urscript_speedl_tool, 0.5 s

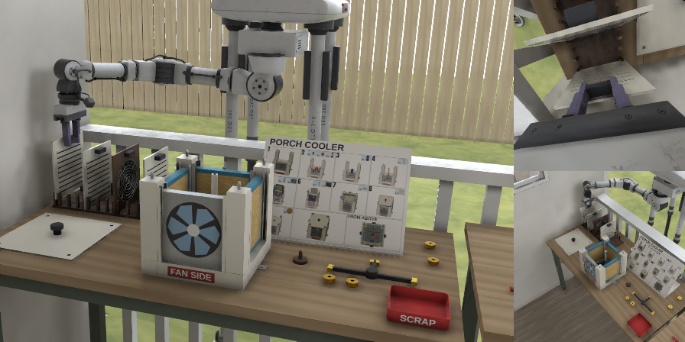R -573 456 1792, 0 100 0, -27 0 -96, 39. Base. Camera 658, 1 29 96, 100 -3 0

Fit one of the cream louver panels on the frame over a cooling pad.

speedl(in_tool([0.023, 0.017, -0.262, 0.00, 0.01, 0.19]), a=5)
rq_move(187)
set_base([0.000, 0.000, 0.000])
